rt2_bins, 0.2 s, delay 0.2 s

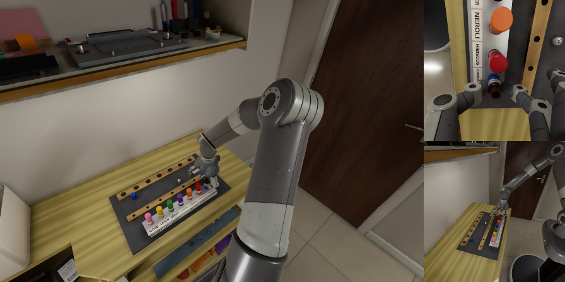R 515 -199 82, 8 1 -100, 99 7 8, 18, tips 0 -21 176, 30 97 176, 0 20 178, -30 95 176. Base. Camera 11 109 841, 64 -42 -65, -56 -83 0

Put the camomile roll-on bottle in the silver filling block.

0 128 128 126 128 128 128 249 128 128 128 128 128 128 128 128 128 128 128 128 128 128 128
